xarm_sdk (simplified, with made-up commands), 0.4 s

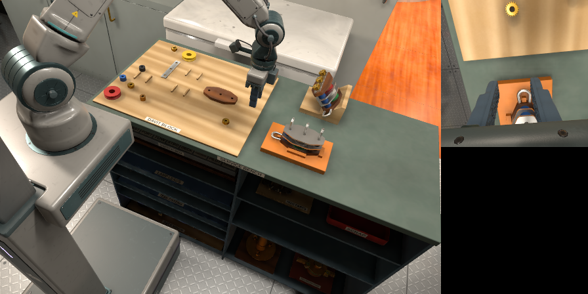R 419 -396 960, 0 -1 -100, 100 -3 0, 36. Base. Camera -315 -535 1585, 62 20 -76, 38 -92 7
arm.set_servo_cartesian([419.3, -396.1, 960.1, -180.0, 0.5, 88.1])
arm.set_gripper_position(280)
base.move(0.0, 0.0, 0.0)

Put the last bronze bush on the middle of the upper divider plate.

arm.set_servo_cartesian([415.7, -293.4, 942.1, -179.8, 0.3, 88.1])
